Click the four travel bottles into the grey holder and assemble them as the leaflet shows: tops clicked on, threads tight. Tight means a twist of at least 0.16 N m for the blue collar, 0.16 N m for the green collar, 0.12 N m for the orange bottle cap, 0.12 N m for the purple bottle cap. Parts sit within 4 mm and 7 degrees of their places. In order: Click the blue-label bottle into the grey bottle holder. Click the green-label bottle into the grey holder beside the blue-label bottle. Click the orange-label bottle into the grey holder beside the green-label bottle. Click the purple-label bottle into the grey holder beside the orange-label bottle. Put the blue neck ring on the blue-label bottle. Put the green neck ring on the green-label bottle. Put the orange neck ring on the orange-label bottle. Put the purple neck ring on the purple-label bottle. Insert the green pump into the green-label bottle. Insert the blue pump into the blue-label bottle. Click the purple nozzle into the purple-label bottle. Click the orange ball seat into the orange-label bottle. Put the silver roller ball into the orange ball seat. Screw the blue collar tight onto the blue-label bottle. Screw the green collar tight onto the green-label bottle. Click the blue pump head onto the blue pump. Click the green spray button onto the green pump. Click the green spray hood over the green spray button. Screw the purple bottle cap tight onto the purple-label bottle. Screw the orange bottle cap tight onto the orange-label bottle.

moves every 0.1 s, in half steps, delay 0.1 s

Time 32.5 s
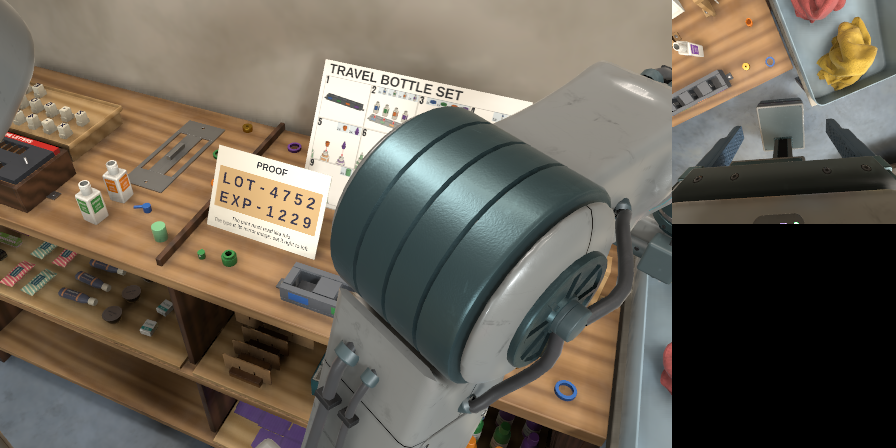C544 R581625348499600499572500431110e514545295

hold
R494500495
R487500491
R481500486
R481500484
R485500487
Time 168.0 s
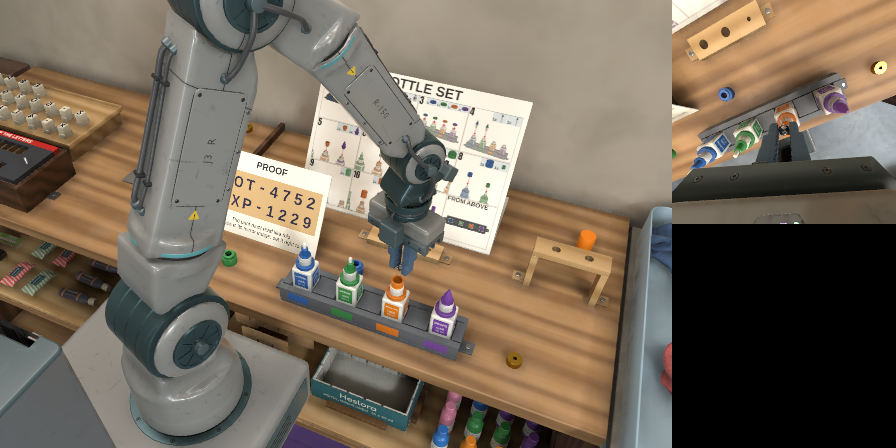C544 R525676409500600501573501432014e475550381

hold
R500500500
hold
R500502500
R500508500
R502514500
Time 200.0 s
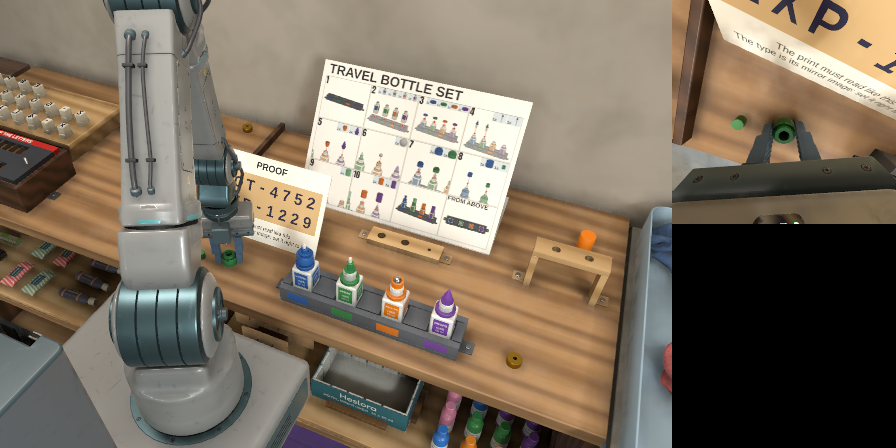C544 R447707444500600500600500508029e446565418

R508468503500494500496
R526446504500480500500
R553430509500458500500
R584426509500436500500
R604430507500418500500
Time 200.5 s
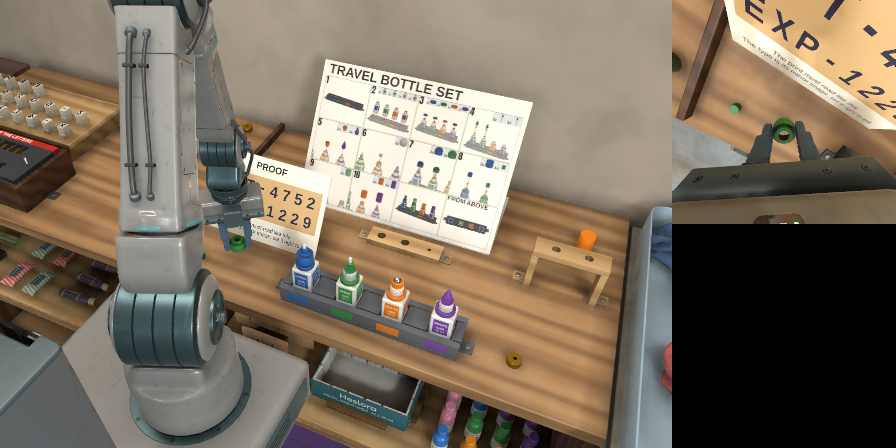C544 R454696446500600500596500528029e451559410

R611438496500406498500e565474439
R610444483500398498500e556478439
R603446471500396498500
R598448456500396498500
R593448444500396498500
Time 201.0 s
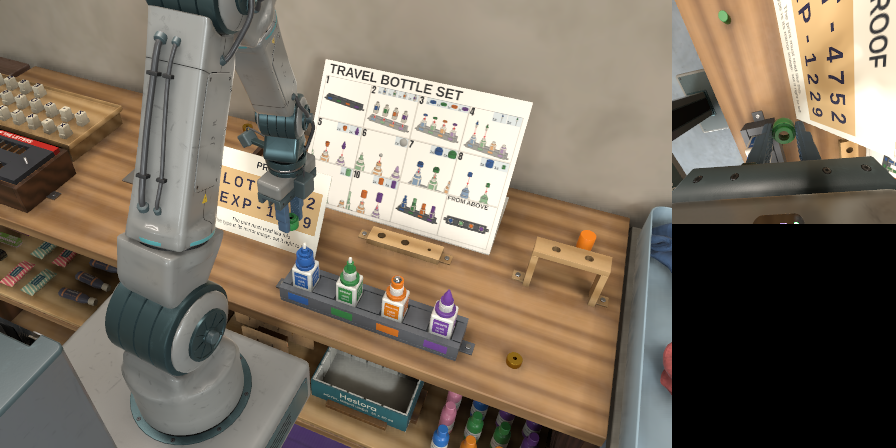C544 R483680442500600500536500593029e469551390

R584446431498396498500
R575450420498398498500
R566458411498404498500
R553476416498416500500
R538500429498434500500
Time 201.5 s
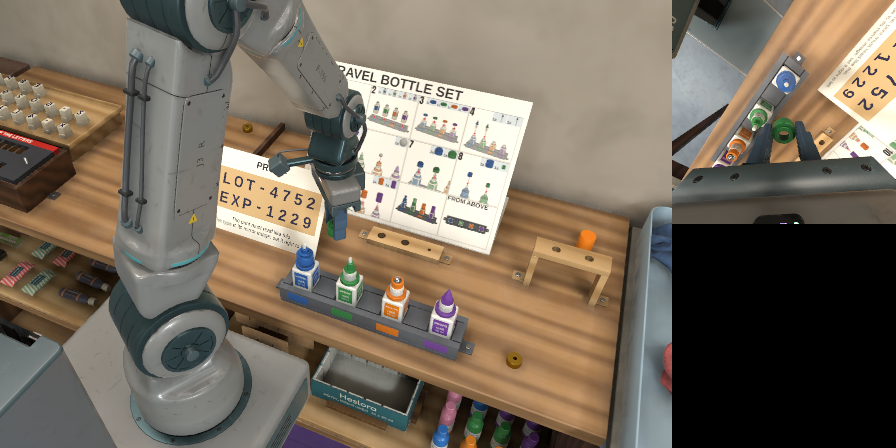C544 R501669422500600500456500590029e467546372

R524524454500456500500
R512542475500478500500
R505538490500490500500
R500522496
R500506500
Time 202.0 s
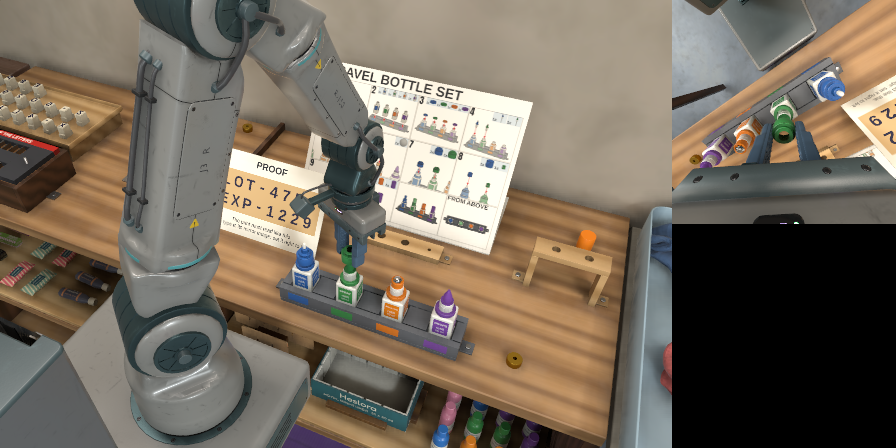C544 R505676416500600500438500578029e472547373

R500500500
hold
R500502500
R500518502
R502536502498500502500
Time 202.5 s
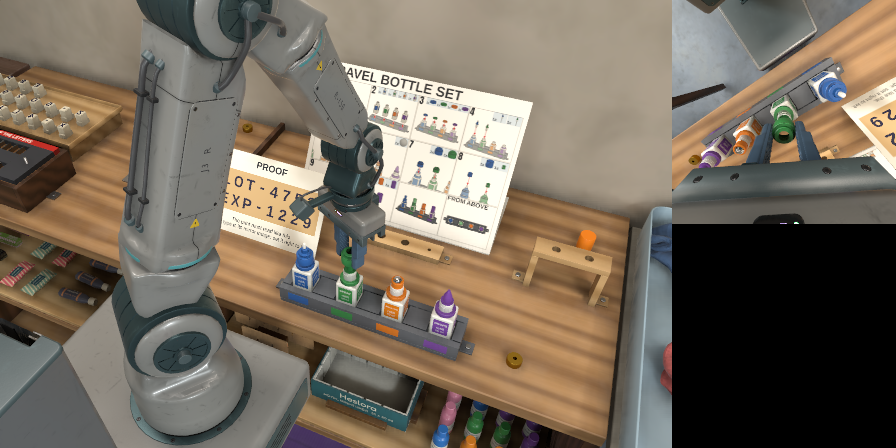C544 R505676416500600500438500578029e472547373

R502534502
R500518502
R498506500
R500508500
R502506500
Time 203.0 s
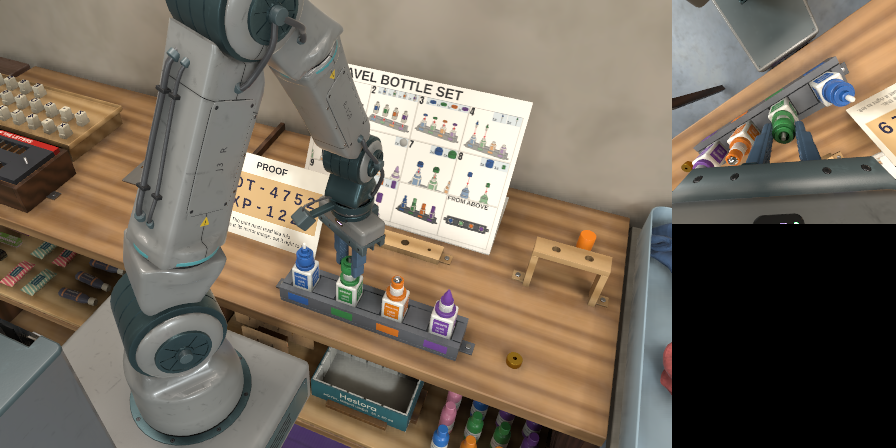C544 R505682416499600499438500578029e478550377

hold
hold
R500506500
R500510500500508500500
R500510500500546500500
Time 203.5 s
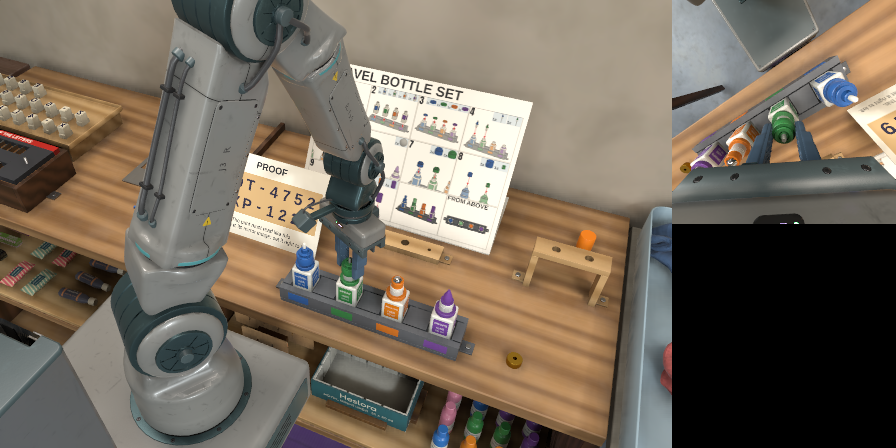C544 R505683416499600499438500578029e478550377

R500504500500590500500
R500504500500616502500
R500506500500624502500
R500504500502624500500
R500504502500624500500
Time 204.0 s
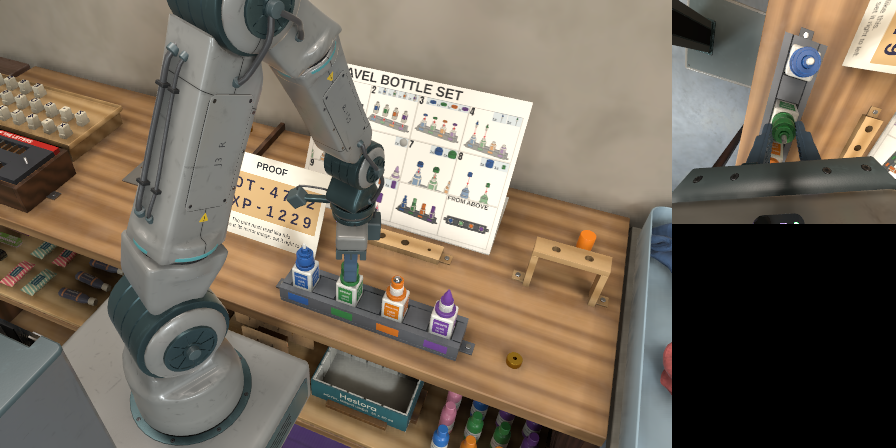C544 R505684416499600500515500599029e477550380

R500504502502624500500
R500504502502624500500
R500504502502624500500
R500504502502624502500
R500504502502624502500
